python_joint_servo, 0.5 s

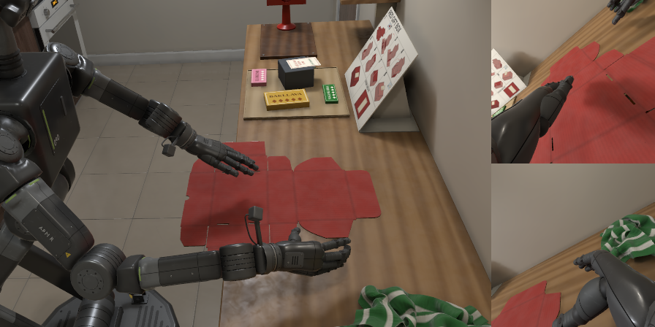R joints 40 21 -5 65 65 -37 27, 706 -256 941, 46 81 -37, 88 -47 7, 96, tips 16 -12 122, 21 105 124, 4 107 125, -12 107 122, -28 103 103. L joints 49 12 -58 112 10 -104 61, 459 0 921, 9 0 -100, -100 -1 -9, 28, tips 56 -104 74, 27 -140 101, 4 -153 102, -18 -145 98, -39 -120 89. Torso joints 301. Base. Camera 581 -1081 1746, -3 81 -58, 100 0 -5
right.servo_j([0.691, 0.365, -0.093, 1.127, 1.137, -0.651, 0.477])
right.gripper.move(0.096)
right.move_thumb(0.016, -0.012, 0.122)
right.move_index(0.021, 0.105, 0.124)
right.move_middle(0.004, 0.107, 0.125)
right.move_ring(-0.012, 0.107, 0.122)
right.move_little(-0.028, 0.103, 0.103)
left.servo_j([0.848, 0.205, -1.008, 1.956, 0.181, -1.822, 1.065])
left.gripper.move(0.028)
left.move_thumb(0.056, -0.104, 0.074)
left.move_index(0.027, -0.140, 0.101)
left.move_middle(0.004, -0.153, 0.102)
left.move_ring(-0.018, -0.145, 0.098)
left.move_little(-0.039, -0.120, 0.089)
torso.move(0.301)
base.move(0.000, 0.000, 0.000)

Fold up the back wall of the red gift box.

right.servo_j([0.691, 0.365, -0.093, 1.126, 1.138, -0.651, 0.475])
right.move_thumb(0.016, -0.013, 0.122)
right.move_index(0.021, 0.105, 0.125)
right.move_middle(0.005, 0.107, 0.125)
right.move_little(-0.028, 0.104, 0.103)
left.servo_j([0.735, 0.276, -1.164, 1.930, -0.092, -1.598, 1.182])
left.move_index(0.027, -0.143, 0.097)
left.move_ring(-0.018, -0.145, 0.097)
left.move_little(-0.039, -0.123, 0.086)
